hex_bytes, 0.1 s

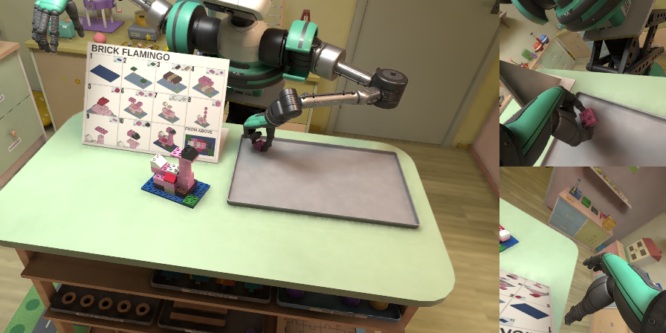R -454 393 965, 0 100 0, -29 0 -96, 96, tips 15 -12 123, 21 106 124, 4 106 125, -13 107 122, -28 104 102. L 78 675 944, 1 100 0, 71 -1 -70, 20, tips 15 -21 124, 15 -70 125, 6 -43 74, -10 -40 66, -21 -39 60. Base. Camera 1499, 5 63 77, 100 -7 0

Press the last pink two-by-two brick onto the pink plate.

800800800800800800000800800800800800800800800800800800800800800800800800800800800800DC78017EB80080181B801800800800800800800800800800800800800
